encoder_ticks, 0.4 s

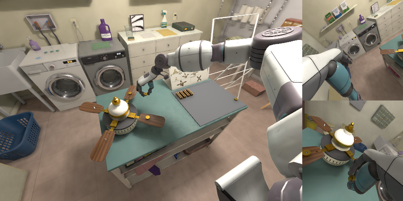R joints 109 55 -114 93 122 -40 -54, 705 -249 144, 3 0 -100, 31 95 0, 16, tips 22 36 153, 34 71 155, 9 73 154. L joints 13 84 45 125 89 -98 31, 455 477 558, 0 0 -100, -100 0 0, 119, tips 21 14 152, 30 -130 154, 6 -130 154. Torso joints 531. Base. Head -25 46. Camera 149 -34 688, 63 -29 -72, -42 -91 0
3285,2676,747,3107,3431,1592,1431,16,22,36,153,34,71,155,9,73,154,2196,3001,2564,3469,3064,936,2395,119,21,14,152,30,-130,154,6,-130,154,531,0,0,2048,1763,2572

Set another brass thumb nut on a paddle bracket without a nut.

3254,2519,803,3016,3472,1529,1349,1,23,46,151,33,66,153,8,68,152,2197,3000,2566,3469,3065,936,2395,119,21,14,152,30,-130,154,6,-130,154,530,0,0,2048,1764,2572
